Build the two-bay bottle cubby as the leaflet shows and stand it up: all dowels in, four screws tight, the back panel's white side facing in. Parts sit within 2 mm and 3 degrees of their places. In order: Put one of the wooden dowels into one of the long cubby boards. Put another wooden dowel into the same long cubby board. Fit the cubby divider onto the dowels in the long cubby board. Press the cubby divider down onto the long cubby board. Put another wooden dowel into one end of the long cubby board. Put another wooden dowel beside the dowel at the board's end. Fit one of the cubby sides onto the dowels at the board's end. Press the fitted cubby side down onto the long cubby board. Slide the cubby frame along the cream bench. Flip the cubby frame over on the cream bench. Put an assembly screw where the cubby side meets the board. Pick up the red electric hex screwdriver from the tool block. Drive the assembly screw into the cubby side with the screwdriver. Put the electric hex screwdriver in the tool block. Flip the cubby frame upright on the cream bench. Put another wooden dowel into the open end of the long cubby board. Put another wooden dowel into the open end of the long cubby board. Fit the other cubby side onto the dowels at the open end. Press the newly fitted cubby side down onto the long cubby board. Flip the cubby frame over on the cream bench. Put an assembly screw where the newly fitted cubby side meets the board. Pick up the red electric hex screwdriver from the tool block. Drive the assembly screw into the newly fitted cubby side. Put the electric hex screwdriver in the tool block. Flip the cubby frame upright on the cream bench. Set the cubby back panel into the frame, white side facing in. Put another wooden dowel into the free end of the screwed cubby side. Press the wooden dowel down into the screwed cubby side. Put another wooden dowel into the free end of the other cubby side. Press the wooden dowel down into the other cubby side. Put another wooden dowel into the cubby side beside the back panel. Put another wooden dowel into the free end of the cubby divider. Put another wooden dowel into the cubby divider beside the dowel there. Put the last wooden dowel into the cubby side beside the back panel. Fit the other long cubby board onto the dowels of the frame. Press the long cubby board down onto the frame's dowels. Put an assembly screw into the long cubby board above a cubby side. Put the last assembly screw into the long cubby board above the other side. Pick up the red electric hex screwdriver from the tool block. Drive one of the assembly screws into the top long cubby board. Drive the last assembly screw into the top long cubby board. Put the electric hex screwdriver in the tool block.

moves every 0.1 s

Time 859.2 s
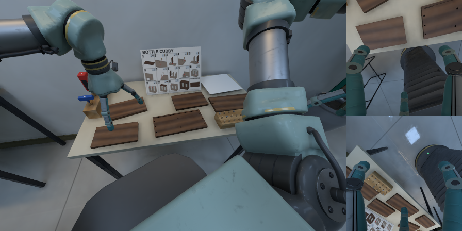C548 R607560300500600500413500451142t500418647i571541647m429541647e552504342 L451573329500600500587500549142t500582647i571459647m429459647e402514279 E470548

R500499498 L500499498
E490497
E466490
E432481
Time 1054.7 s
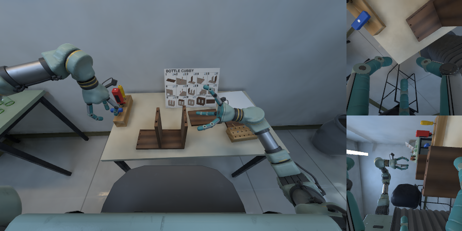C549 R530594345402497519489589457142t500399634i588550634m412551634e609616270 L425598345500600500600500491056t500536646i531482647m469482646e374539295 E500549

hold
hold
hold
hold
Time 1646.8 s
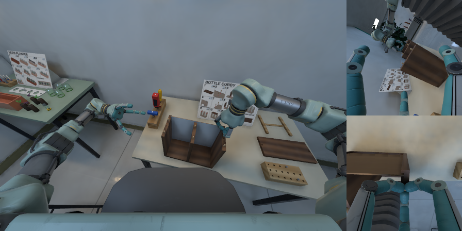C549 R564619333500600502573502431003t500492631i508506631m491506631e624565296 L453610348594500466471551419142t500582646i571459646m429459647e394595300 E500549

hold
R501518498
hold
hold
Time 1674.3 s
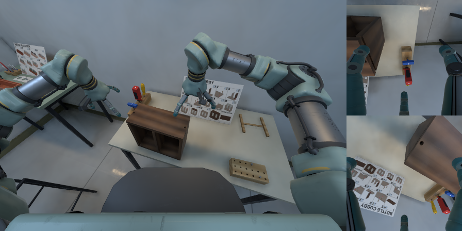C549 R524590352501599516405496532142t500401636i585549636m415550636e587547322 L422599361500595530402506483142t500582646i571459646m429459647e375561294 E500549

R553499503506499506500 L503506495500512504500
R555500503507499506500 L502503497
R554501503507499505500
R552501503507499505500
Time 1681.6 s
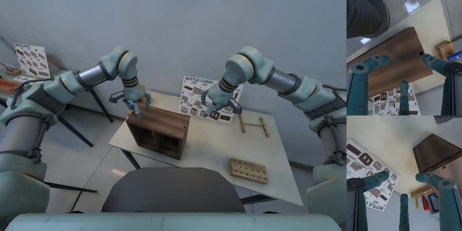C549 R540594347486596522401486496049t500461646i525515644m475514645e613557307 L459602354500600500405500531071t500547647i536479647m464479647e401557317 E500549

R451492490494495495500t500503501i505503501m495503501 Lt500493499i488507497m511506498
R450493490494495495500 Lt500498500i499500500m501501500
R451495489494494495500 Lt500498500
R453497489494494495500 Li505497501
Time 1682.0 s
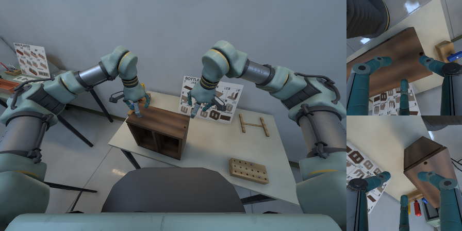C549 R525592344490598515401491491063t500460647i534520647m466520647e598552317 L459602354500600500405500531063t500542647i533481647m466481647e401557317 E500549

R455500489494494495500
R457502489494494495500
R459506489494494495500
R463511488493494495500
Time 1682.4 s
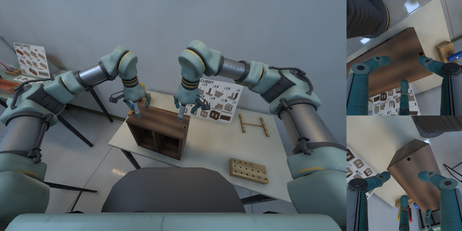C549 R512593341495600508401496485064t500460647i535520647m466520647e584550323 L460602354500600500405500531064t500540647i534480647m465481647e401557317 E500549

R469517488493494495500
R477523489494494496500
R486524490495495497500
R493517493497497498500
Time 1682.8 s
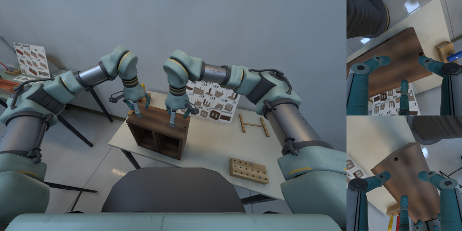C549 R505600338499600501402499480064t500460647i535520647m466520647e574552326 L460602354500600500405500531064t500540647i534480647m465481647e401557317 E500549

hold
hold
hold
hold
R502509499 L501509499
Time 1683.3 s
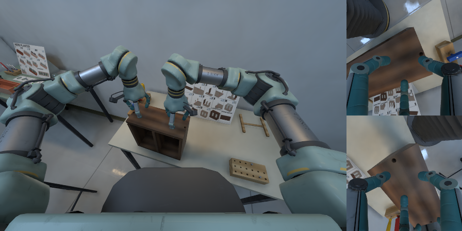C549 R504602337500600500402500479064t500460647i535520647m466520647e572554326 L460602354500600500405500531064t500540647i534480647m465481647e401557317 E500549

R502519500 L501518499
R502524500 L502523499
R502523500 L502521499
R502519499 L502518499
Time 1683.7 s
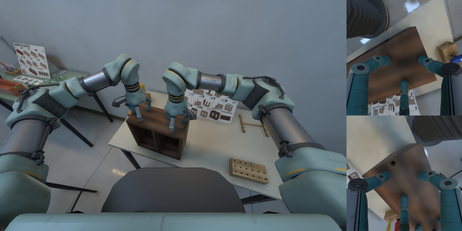C549 R504609338500600500402500479064t500460647i535520647m466520647e573558326 L460609354500600500405500531064t500540647i534480647m465481647e401561317 E500549

R501518498 L501516498
R501519498 L500518498m500499500
R501522499 L500522499t500499500
R501524499 L500523499
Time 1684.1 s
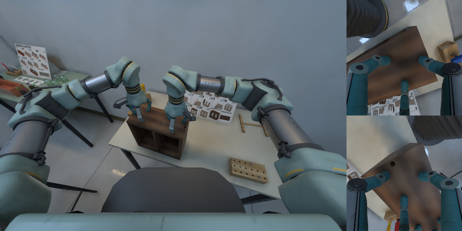C549 R504611339500600501402500479064t500460646i535520645m466519646e573560328 L460611356500600501405500531064t500541646i535481645m465481646e401563319 E500549

R501525499m499501501 L500524499
R501527499i500500502 L500526499i499500501m502499500
R502528499t500501500m501500501 L499527499t500493499i492504500m509504499
R502528499t500506499i493497500m508496499 L499527499t500486497i484508497m517508496
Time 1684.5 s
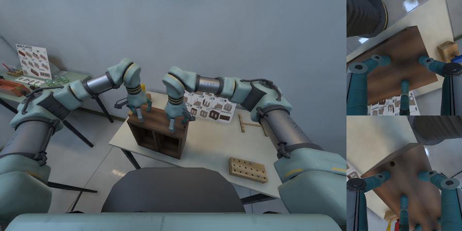C548 R504611341500600502402500479064t500459646i535519645m465519646e572561329 L460611357500600502405499531064t500542646i535481644m466482645e402564320 E500549

Rt500512498i486493498m515493497 Lt500479495i476513493m525513492
Rt500519496i479489495m522488493 Lt500478495i475514493m523512492
Rt500521495i476486493m524487492 Lt500485498i488507498m507504498
R500501504500500501500i481489495m513493495 L502501503499500499500t500491501i502499503m496497503
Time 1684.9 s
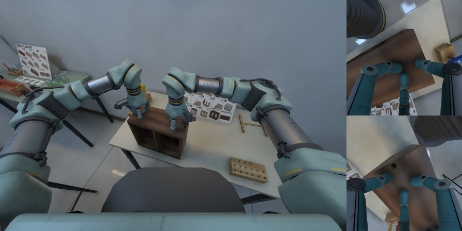C549 R506612340504600502402504480030t500465642i516509640m487508639e572560329 L458613357496600503405495530025t500533642i513493639m488493639e402563320 E500549

R497499502499499503500t500516498i492495498m504498499
Rt500513499i498499501 Li504498502
L501501500
Rt500500501 Lt500498500
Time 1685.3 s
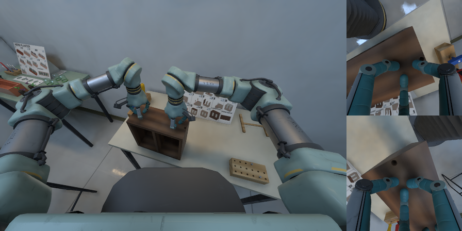C549 R504612339501600501402502478016t500480641i512507640m488507639e572560326 L459612355497600502405496530028t500527643i517490642m483490642e402562318 E500549

Rt500482506i520511507m480511507 Lt500503501i505497502m495498502
Rt500475506i523513507m477513508 Lt500506502i508495503m492496503
Rt500473505m480511506 Lt500507502i510494503m490495503
Rt500478503i515509503m488507503 Lt500508502i510494503m490494503
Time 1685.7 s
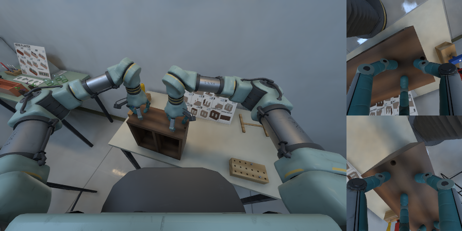C549 R504611339500600501402501478058t500457646i529517645m470517646e573560327 L459612356498600502405497530038t500530644i522488643m478488643e402563318 E500549

Rt500486501i511507502m491505501 Lt500507502i509494503m491494503
R501503500i511506501m492505501 Lt500506502i509495503m491495503
R501500498t500498500m492504501 L502497497i508495503
R500495496t500503500i509505502 L503490494t500505501i508495503m493496502
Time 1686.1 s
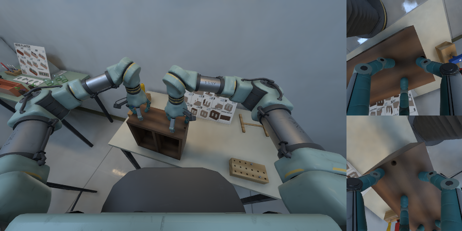C549 R504611339500600501402500478074t500448647i536521646m465520646e573560326 L459611355498600502405498530051t500536646i527484645m472484645e401562317 E500549

R500491495t500509500i507504502m494503501 L503488494m494496501
R500487494t500511500 L503489495t500503500i506496501m494497501
R500488494i498499500m502499500
Rt500505499i494497499m504498499 Li502499500
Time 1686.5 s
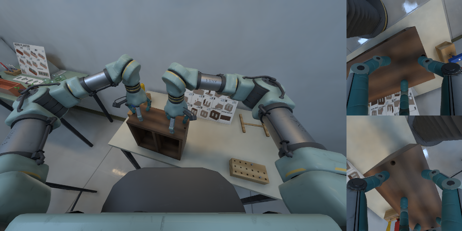C549 R504608337500600501402500479072t500459647i540523647m461522647e573558326 L460608354498600502405498530063t500540646i534480646m466481647e401561317 E500549

Ri494496499 Lm499499500
R501498499m503498500
hold
hold
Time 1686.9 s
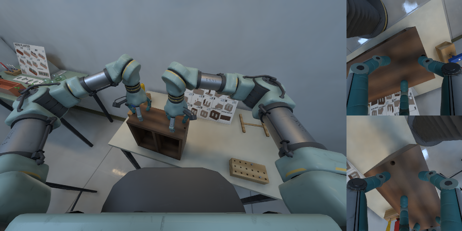C549 R504607337500600501402500478065t500460646i535520647m465520647e573557326 L460608354498600501405498530064t500540646i534480646m465480647e402561317 E500549

Rm501500500
hold
hold
R500500498 L501499498
hold
hold
R500499499
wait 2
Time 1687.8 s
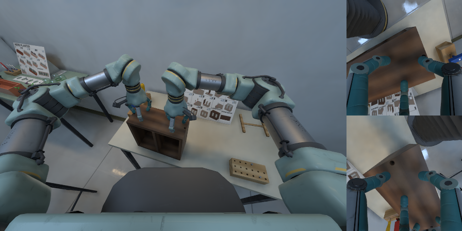C549 R504607337500600500402500479064t500460646i535520647m465520647e572557326 L460608354498600502405498530064t500540646i534480646m465480647e402561317 E500549

R490499503 L496502500
R481501506 L492506501
R478504507 L492512502
R482508505 L495515501
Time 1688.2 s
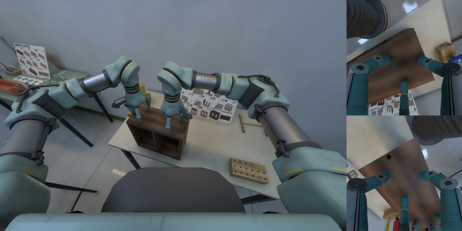C549 R500608338500600500402500478064t500460646i535520647m465520647e568557327 L458610354498600501405498530064t500540646i534480646m465480647e400562316 E500549

R489512502 L498517500
R496515500 L500519499
R499516500 L500522499
R500517501 L500524499i500500502
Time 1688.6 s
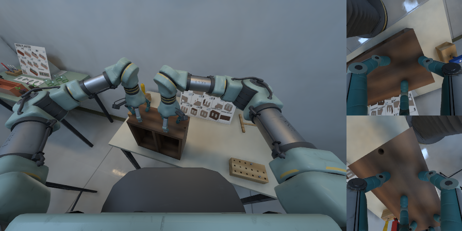C549 R497611340500600501402500479064t500460646i535519646m465520646e565560329 L458611356499600502405499530064t500540646i535481644m465481646e400563318 E500549

R500519502 L499527500i500500503
R500522502 L499529500t500499501i500499504m501499502
R500524502t500500501i499501502 Lm501498502
R501526502 L498529500t500498501i500498505
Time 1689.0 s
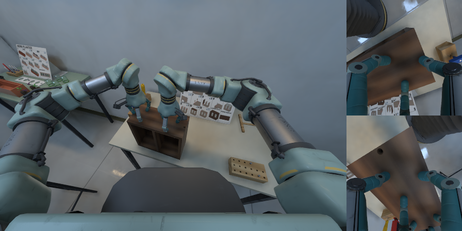C548 R496611342499600501402500479064t500460646i535519645m465519646e565560331 L458612357499600503405499530064t500542646i535482644m465482645e400564320 E500549

R501526502i499502503m501502502 Li500497505
Lt500497501m501496503
Rt500501502i499502504 Li500496506
Ri499503504 Lt500496501
Lt500496500i500495505m501495502
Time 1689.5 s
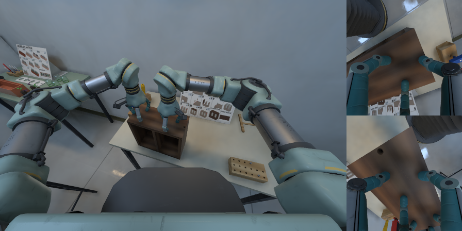C548 R496611342500600501402500479064t500460646i535519645m465519646e564560331 L458611358500600502405499530064t500541647i534482646m465482647e400564320 E500549

Ri499503504m501503502
Li501494505m501494502
Ri499504504 Lt500496500
Lt500496499
R499502505499500500500 L499503505499500500500i502493505m502493501
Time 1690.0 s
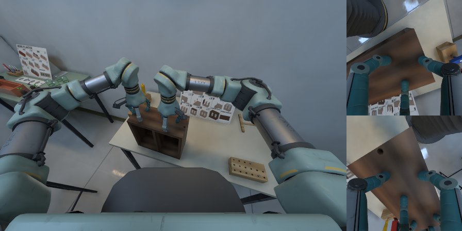C548 R496611342499600501402500478064t500460647i535519646m465519647e565560331 L458611358500600502405500530063t500540647i534482646m465482647e400564320 E500549

Rm501504501
Ri499505503 Lt500501500
Ri498505502 Lt500502500i502493502m500499500
Ri495505501 Lt500503500i499494501m499504499
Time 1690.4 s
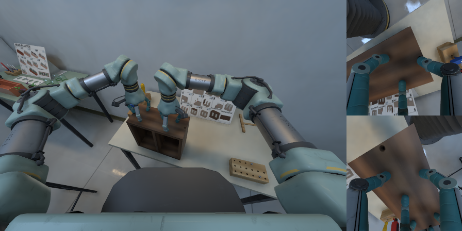C549 R496610341499600498402499478065t500461648i539519649m468522647e565559328 L458610356501600499405501530067t500538646i539479649m467475648e401562317 E500549

Rt500499499i493505500m498501501 L501504497i497495501
R501500498m498501500 L500501496i497495500m499504499
R503495499i493505499m498500500 L499496495i497495500
R503493499 L499495495i497495499
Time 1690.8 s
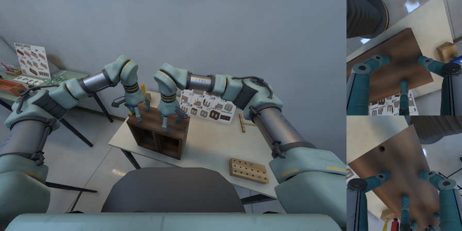C549 R497610340499600499402499478065t500460647i534523648m466522647e565559328 L458610356500600500405500530065t500540646i536478649m466480647e400562317 E500549

Ri496501499m499498500 Li498497499
Ri502497499m500498499 L501495496i500502498
Ri503496499 Li501504498
Li501504499
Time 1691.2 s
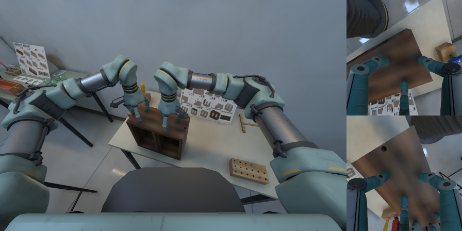C549 R497609340500600500402500478064t500460647i533522647m465520647e566558327 L458609354500600501405500530065t500540646i534477647m465480647e399561316 E500549

hold
hold
Li500501500
hold
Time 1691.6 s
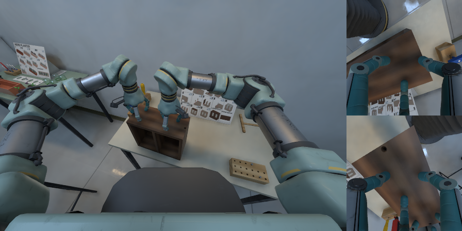C549 R497609340500600500402500479064t500460647i534520647m465520647e566558327 L458609354500600501405500530064t500540646i535480647m465480647e399561316 E500549

R502500499 L501499500
hold
hold
hold
R513500495 L513500495
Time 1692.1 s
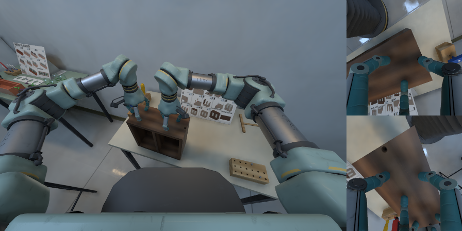C549 R497609340500600500402500479064t500460647i534520647m465520647e566558327 L458609355500600501405500530064t500540646i535480647m465480647e399561316 E500549

R524501491 L524501491
R529503489 L530504489
R527506490 L528507491
R518511494 L519511494
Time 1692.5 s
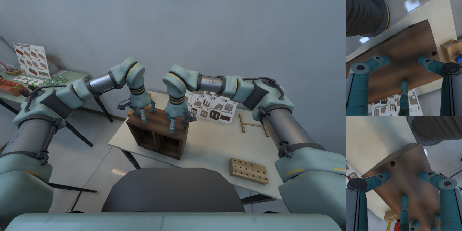C549 R505610337499600500402499479064t500460647i534520647m465520647e573559326 L466611352500600501405500530064t500540646i535480647m465480647e404563318 E500549

R509514497 L509515496
R503518499i501499500 L503518498
R502522499 L500523499i500495501
R503525499i502498501 L500526500i501494502m500498501
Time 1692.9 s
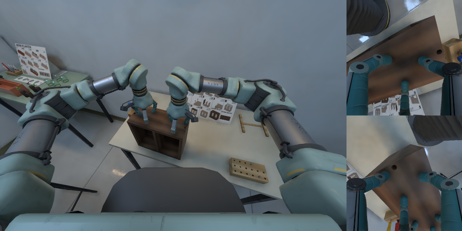C549 R506611339499600501402500478064t500459646i533521645m465520646e576560327 L467612354501600502405500530063t500540646i534484644m465482646e406564321 E500549

R503528500i502498502 L500528500t500500501m501497501
R503530500t500501501 L500531500i501493503
R503533500i503497503 L500533500i501492504
R501502504499500500500t500501502m501501502 L501502504499500500500t500499502i501491505m501496502
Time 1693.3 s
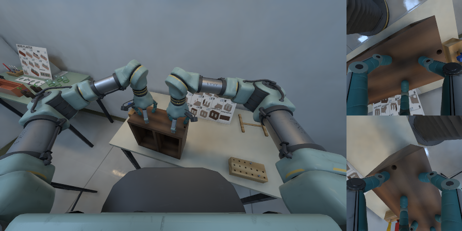C548 R506612340499600502402500478065t500459646i534521644m465519645e575561329 L467612355500600503405499530063t500540646i535484644m465482646e406565323 E500549

Rt500502502i503497504 L500502505499500500500i501490505
Ri504497504 Li501489505
Lm500497501
L502504499t500501500i497490502
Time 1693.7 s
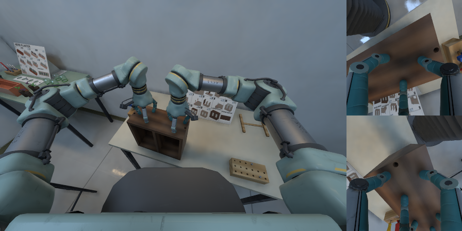C549 R506611339499600500402499478064t500461647i538521648m467520647e575559326 L467610354501600500405500531066t500539647i539481648m466478647e407563320 E500549

R502503498502500500500i499496501m498501501 Li495490502m499500500
R503499497t500499499i499496500 L502500496t500501499i495490501m499502499
R505494495i499496500 L502495494
R506492495i499496500m499501499 L502494494
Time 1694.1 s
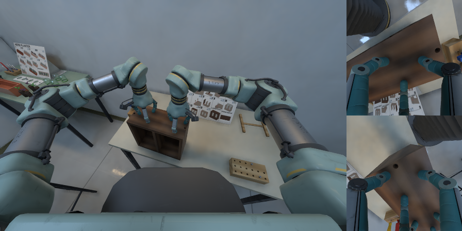C549 R507610338499600501402499479064t500460647i536518648m465521648e576559326 L467610352500600501405500531066t500540647i533474648m466479647e406563319 E500549

Ri498499500m500500499 Li499495500
Ri499502499 L500495496i501504499
Ri499503499 Li502507498
Li502508498
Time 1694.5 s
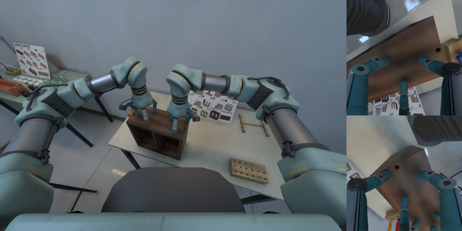C549 R507609337499600501402500478064t500460647i535519647m466521647e576558325 L467609351500600502405500530065t500540646i534477647m465480647e405562319 E500549

Li501504499
hold
L501499499
L501497498
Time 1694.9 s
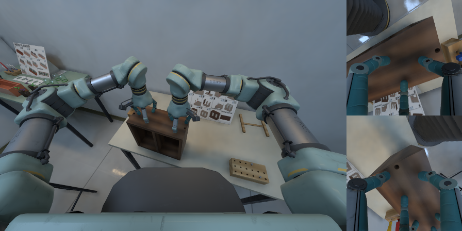C549 R507609337499600501402500478064t500460647i535520647m466521647e576558325 L467609351500600502405500530065t500540646i534480646m465480647e405562319 E500549

R500498498 L501492498
R500494498 L499485498501500500500
R500486498 L495477498503500500500
R501481498 L489472497505500500500
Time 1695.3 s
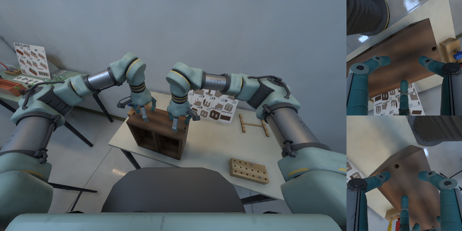C549 R507607337499600501402500478064t500460647i535520647m466521647e576557325 L466605351500600504405499530065t500540646i534480646m465480647e405560319 E500549

L481473496507500500500
L474476495507500500500
R500496499 L469481495507500500500
R500498499 L466484496507500500500
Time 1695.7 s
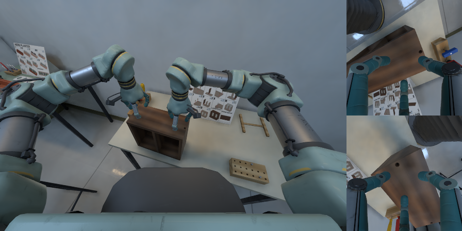C549 R507604337499600501402500478064t500460647i535520647m466521647e576555326 L458598351501599511405497530065t500540646i534480646m465480647e397555315 E500549

L464486496508500500500
L463487495508500501500
L463488495508500501500
L463490495508500501500
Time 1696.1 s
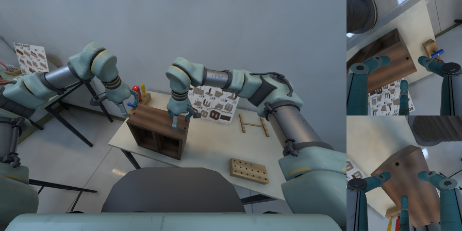C549 R507604337499600501402500478064t500460647i535520647m466521647e576555326 L447594350500598520405494530065t500540646i534480646m465480647e387553308 E500549

L463492495508500500500
L465496495508500500500
L468502495509500500500
L475505496508500501500
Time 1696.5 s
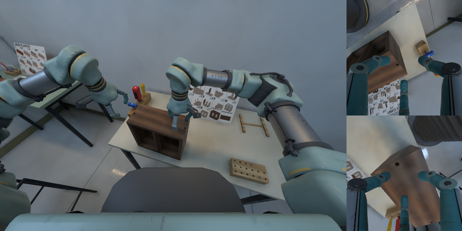C549 R507604337499600501402500478064t500460647i535520647m466521647e576555326 L436593349501596529405492529065t500540646i534480646m465480647e378554299 E500549

L484505497
hold
hold
hold
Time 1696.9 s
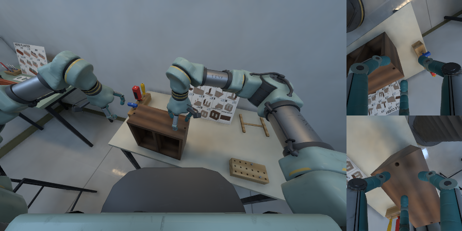C549 R507604337499600501402500478064t500460647i535520647m466521647e576555326 L433594349500595532405490529065t500540646i534480646m465480647e375555295 E500549

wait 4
R501498498
hold
L501498499
hold
hold
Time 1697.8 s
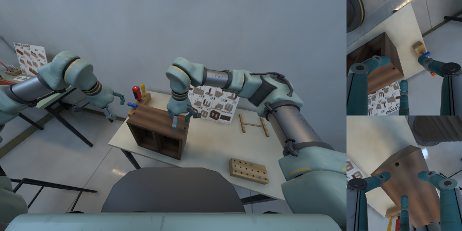C549 R507604337499600501402500478064t500460647i535520647m466521647e576554326 L432594349500595532405490529065t500540646i534480646m465480647e375555295 E500549

Le502506502
Le505515504
Le506522505
R501499499 Le508527506
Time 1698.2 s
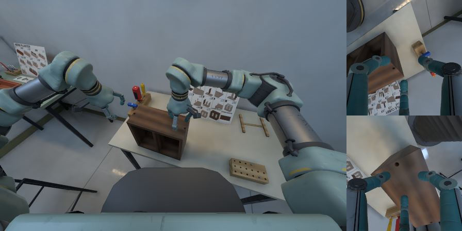C549 R507604337499600501402500478064t500460647i535520647m466521647e576555326 L432595349500595532405490529065t500540646i534480646m465480647e375559295 E500549

Le509529506
Le510529506
Le513529507
hold
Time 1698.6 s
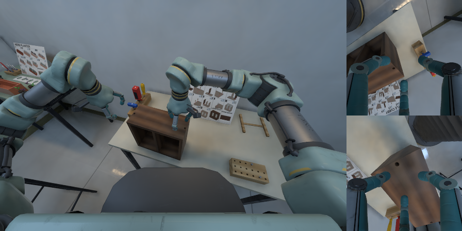C549 R507604337499600501402500478064t500460647i535520647m466521647e576555326 L432594349500595532405490529065t500540646i534480646m465480647e378567297 E500549

Le508517504
hold
hold
hold
